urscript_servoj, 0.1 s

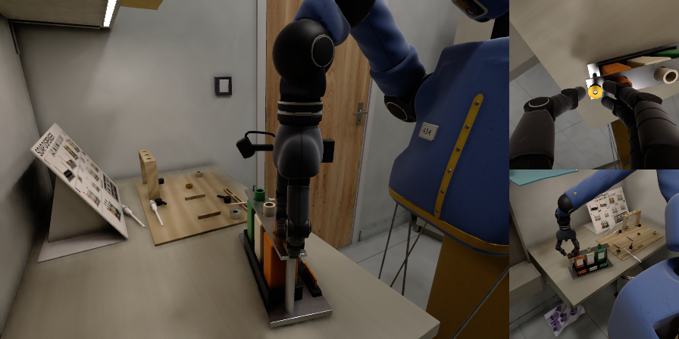R joints 136 -7 -122 102 -44 38 -55, 627 234 169, 0 0 -100, -24 -97 0, 27, tips 0 -26 177, 15 23 178, -15 24 178. Torso joints 560. Base. Camera 752 592 401, -17 -93 -31, -98 18 0
servoj([2.3782, -0.1215, -2.1310, 1.7727, -0.7628, 0.6550, -0.9639])
rq_move(209)
set_thumb([0.000, -0.026, 0.177])
set_index([0.015, 0.023, 0.178])
set_middle([-0.015, 0.024, 0.178])
set_torso([0.560])
set_base([0.000, 0.000, 0.0000])

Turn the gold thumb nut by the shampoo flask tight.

servoj([2.4228, -0.1427, -2.1831, 1.7853, -0.6676, 0.6718, -1.3770])
set_index([0.015, 0.024, 0.178])
set_base([0.000, 0.000, -0.0003])
